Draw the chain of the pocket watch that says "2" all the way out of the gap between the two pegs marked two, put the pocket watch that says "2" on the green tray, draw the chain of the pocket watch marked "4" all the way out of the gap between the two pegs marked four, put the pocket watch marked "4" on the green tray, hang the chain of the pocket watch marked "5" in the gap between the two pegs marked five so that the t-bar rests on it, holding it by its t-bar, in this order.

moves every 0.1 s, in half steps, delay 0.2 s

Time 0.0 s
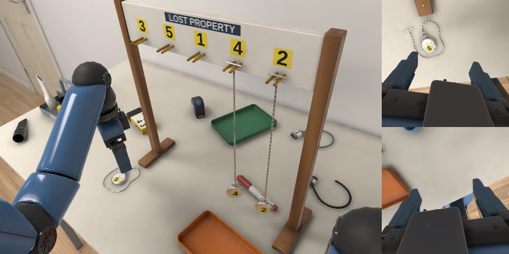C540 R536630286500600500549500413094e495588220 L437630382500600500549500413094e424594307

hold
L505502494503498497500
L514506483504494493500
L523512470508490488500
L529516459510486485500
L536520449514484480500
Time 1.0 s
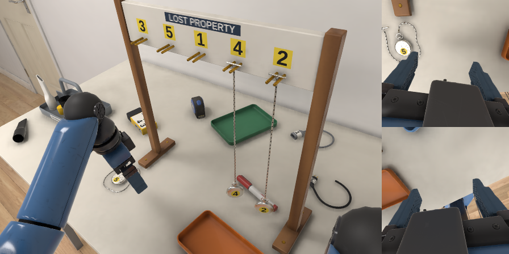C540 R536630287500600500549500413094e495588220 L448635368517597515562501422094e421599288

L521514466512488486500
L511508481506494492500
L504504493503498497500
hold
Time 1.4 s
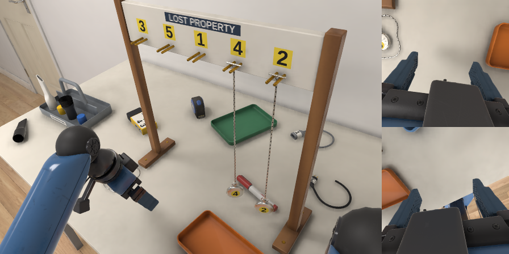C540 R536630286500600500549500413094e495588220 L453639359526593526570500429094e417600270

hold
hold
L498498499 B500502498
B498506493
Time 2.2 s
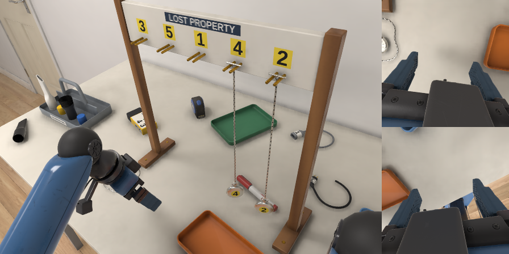C540 R536630286500600500546500411094e493588220 L455639360527593526569500427094e415600270

B492534464
B491539459
B490542455
B490545453
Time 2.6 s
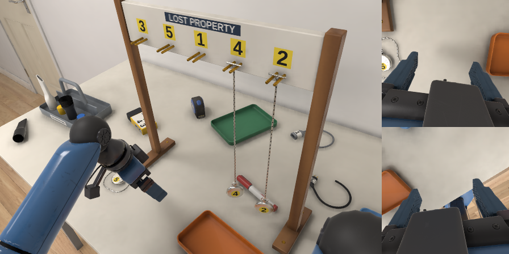C540 R532630286500600500537500407094e484588224 L459639368530593523561500421094e411600281

B489546451
B489548450
B489548450
B490547451
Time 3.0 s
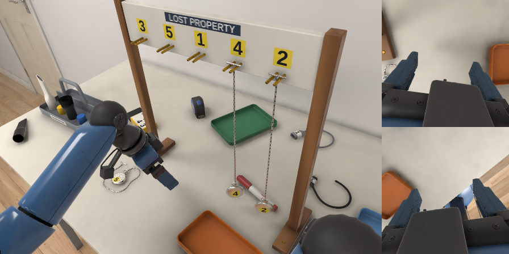C540 R527630285500600500523500403094e471588231 L467639377533593518549500413094e407600297

B490545452
R501500498 B490542455
B490539458
B491536463
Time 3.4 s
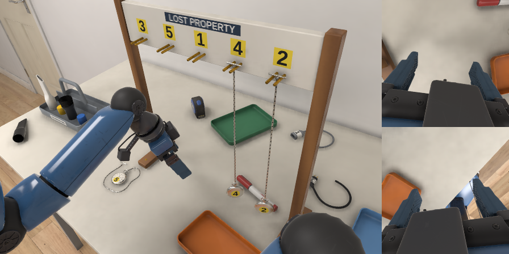C540 R523630285500600500508500400094e459588240 L477639386535593513535500406094e406600316

B492532467
B494526473
L501500498 B495520479
B496514485
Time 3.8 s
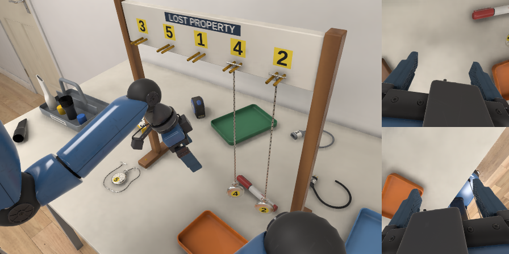C540 R519630286500600500497500400094e450588249 L485639391537593509524500403094e406600330

B498508491
hold
hold
hold
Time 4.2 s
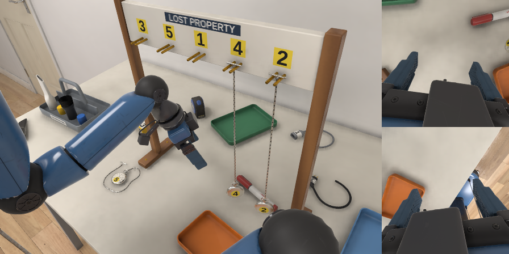C540 R518630287500600500494500400094e447588253 L488639392537593508521500402094e407600336

hold
hold
L506490487500498500460
L515478470501494498460
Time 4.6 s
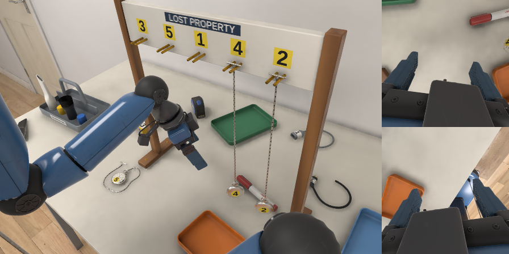C540 R518630286500600500494500400094e447588253 L488639392537593508521500402094e407600336

L521468454501490498460
L527458441500488497460
L530448431502486491460
L531444427504486483500
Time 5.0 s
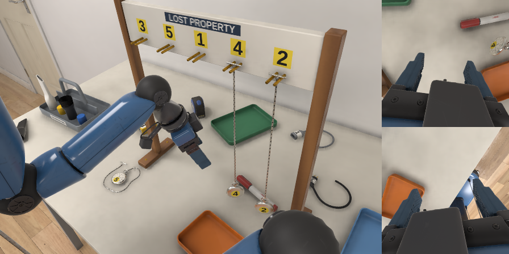C540 R518630286500600500494500400094e447588253 L491634385537592511526501404065e405600336

L525442424508488475500
L518440426512490468500
L513440429515490458500
L510440433519492453500
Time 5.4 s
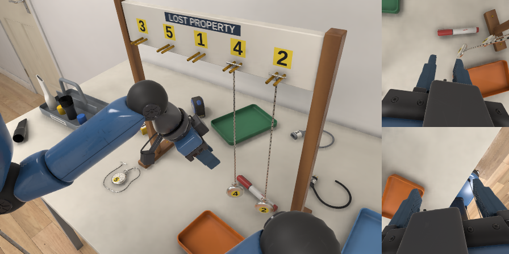C540 R518630286500600500494500400094e447588253 L497621368548585520536501407033e398599336

L511442435522494450500
L514442441523496449500
L516446445523496449500
L516450451523498451500
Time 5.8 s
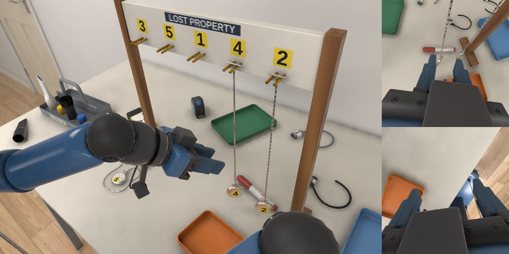C540 R518630286500600500494500400094e447588253 L500608354573559535542501409033e382595344

L515452455522498456500
L513458461518498460500
L510468469515498468500
L505478478511498478500
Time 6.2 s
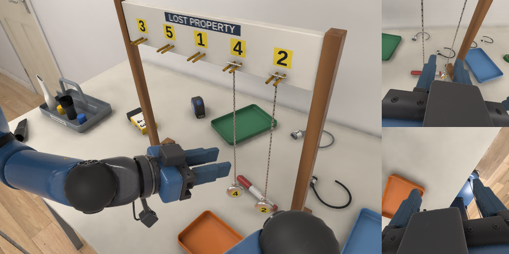C540 R518630286500600500494500400094e447588253 L502598344586529543544501410033e383594357

L501488490506500490500
hold
L502498501
hold
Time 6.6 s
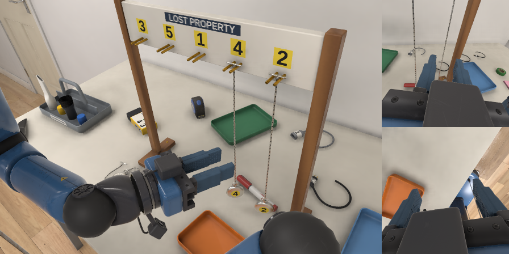C540 R518630286500600500494500400094e447588253 L504593339589510545545500411033e387595359

L502500501
L509502505
L518506510
L530508515
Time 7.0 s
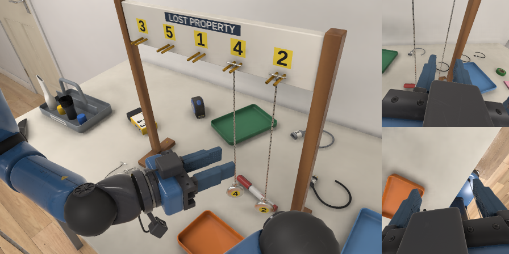C540 R518630286500600500494500400094e447588253 L504593339589510545545500411033e387595359

L538512520
L541512522
L544512522
L544512522
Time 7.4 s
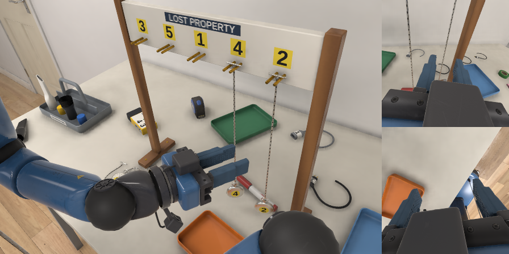C540 R518630286500600500494500400094e447588253 L512595343589510545545500411033e388596354

L544512522
L541512522
L538510520
L531508516
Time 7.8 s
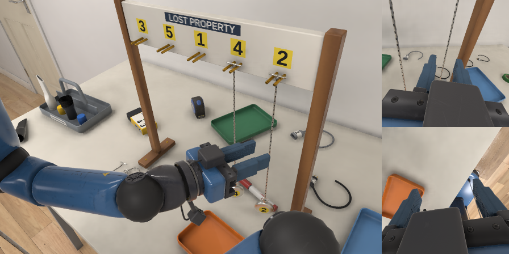C540 R518630286500600500494500400094e447588253 L522598348589510545545500411033e393598348

L522506511
L510504506
hold
hold
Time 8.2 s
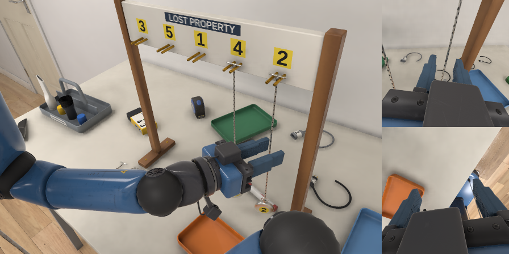C540 R518630286500600500494500400094e447588253 L528600351589510545545500411033e398599345

L498498499500500500467
hold
hold
hold
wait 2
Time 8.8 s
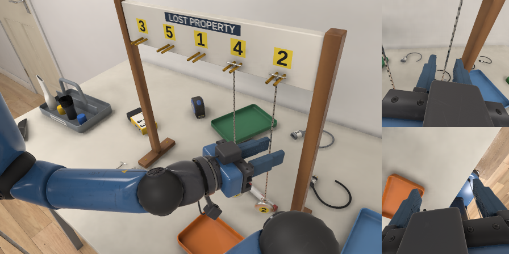C540 R518630286500600500494500400094e447588253 L528600351589510545545500411030e398599344

hold
hold
hold
hold
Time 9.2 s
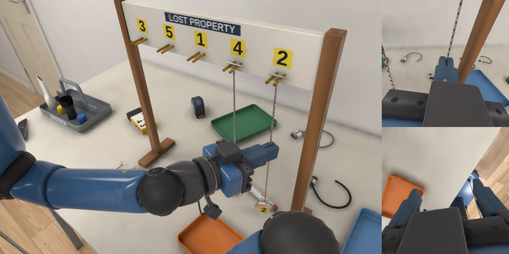C540 R518630286500600500494500400094e447588253 L528600351589510545545500411001e398599344

hold
L497496495
L492490488
L486484483
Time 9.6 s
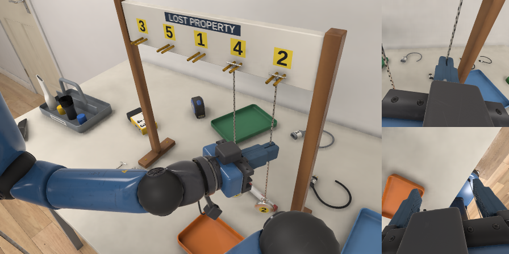C540 R518630286500600500494500400094e447588253 L528600351589510545545500411001e398599344

L481482479
L477478472
L472472465
L467466459
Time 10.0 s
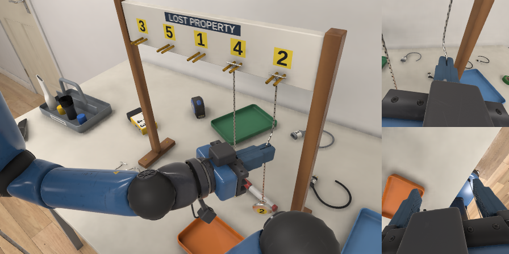C540 R518630286500600500494500400094e447588253 L524597347589510545545500411001e397599346

L465464454
L461464451
L458466448
L458470448
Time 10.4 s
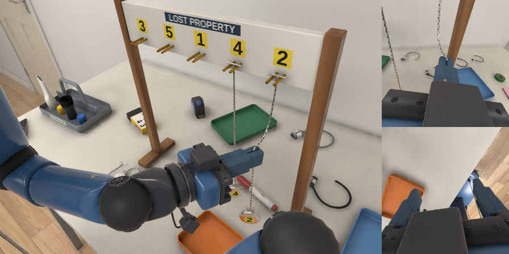C540 R518630286500600500494500400094e447588253 L517589338589510545545500411001e396598350

L461476451
L465482454
L469486460
L473490467
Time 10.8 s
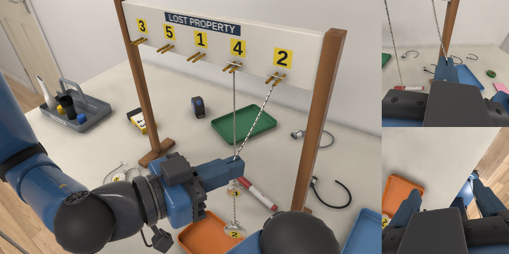C540 R518630286500600500494500400094e447588253 L509584328589510545545500411001e399598353

L479494472
L484496479
L487498484
hold
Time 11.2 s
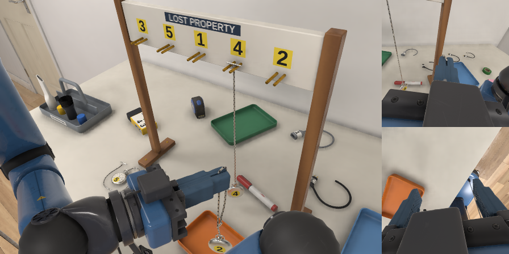C540 R518630286500600500494500400094e447588253 L502582319589510545545500411001e403599354

hold
L500500500
hold
hold
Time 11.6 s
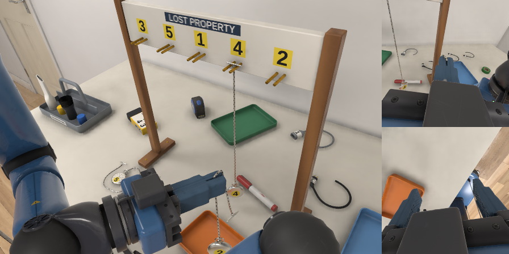C540 R518630286500600500494500400094e447588253 L501582318589510545545500411001e404599353

hold
hold
hold
hold
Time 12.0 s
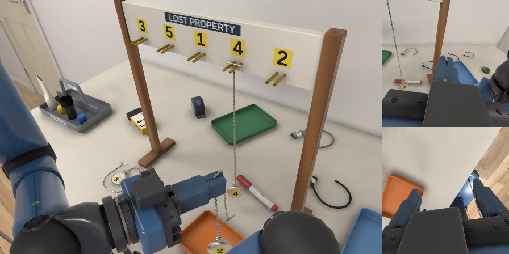C540 R518630286500600500494500400094e447588253 L501582318589510545545500411001e404599353

hold
hold
hold
hold
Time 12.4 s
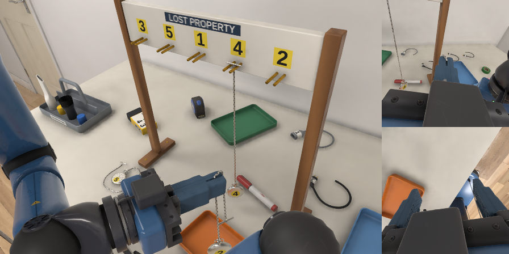C540 R518630286500600500494500400094e447588253 L501582318589510545545500411001e404599353

hold
hold
hold
hold
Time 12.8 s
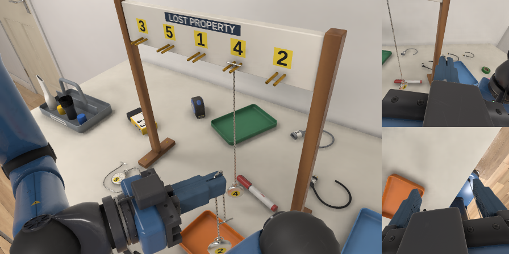C540 R518630286500600500494500400094e447588253 L501582318589510545545500411001e404599353

hold
hold
hold
hold
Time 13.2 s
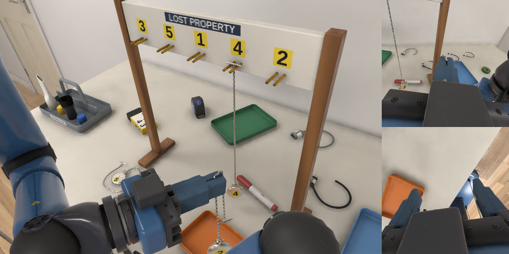C540 R518630286500600500494500400094e447588253 L501582318589510545545500411001e404599353

hold
hold
hold
hold
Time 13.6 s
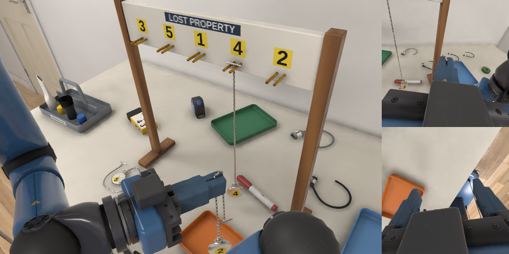C540 R518630286500600500494500400094e447588253 L501582318589510545545500411001e404599353

hold
hold
L495498509501498498500
L492496519501496498500
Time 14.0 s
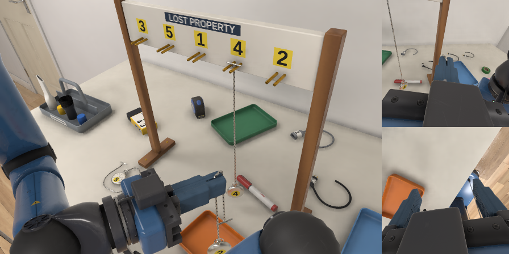C540 R518630286500600500494500400094e447588253 L501582318589510545545500411001e404599353

L488492532501492496500
L484490544501490496500
L480490554503488497500
L477488564504486495500
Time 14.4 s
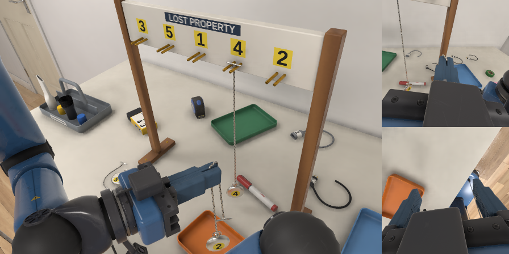C540 R518630286500600500494500400094e447588253 L499581322587508548548500412001e402599355

L472484576502484494500
L470484585502482494500
L473486593505482494500
L479490595505482494500
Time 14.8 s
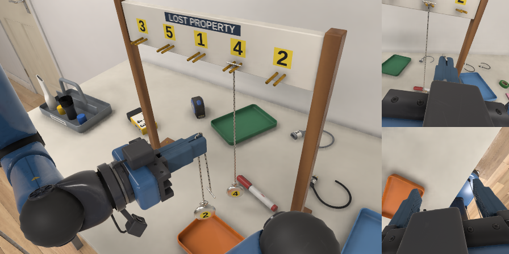C540 R518630286500600500494500400094e447588253 L495578336582505557557500418001e395596361

L488496595504482495500
L497500592503482497500
L506506592501484498500
L516512592500486500500
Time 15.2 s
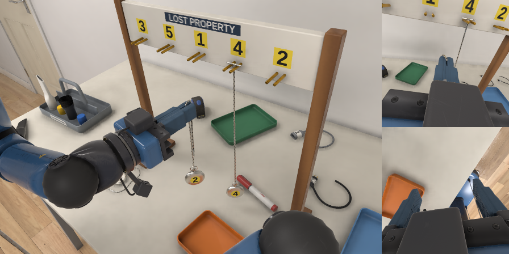C540 R518630286500600500494500400094e447588253 L490576360573499568569500427001e382592362

L527518592500488500500
L534522590499488502500
L541526590497490503500
L547526590497492503500
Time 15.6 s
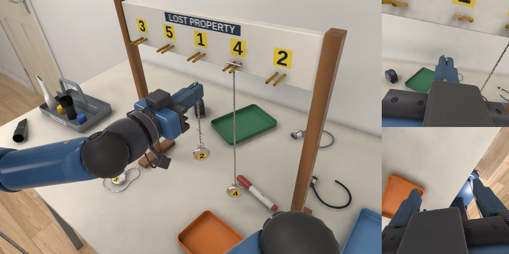C540 R518630286500600500494500400094e447588253 L494580380565499576576500435001e377593347

L550526590495492503500
L551526588493492505500
L554524588493494505500
L555522586492496506500
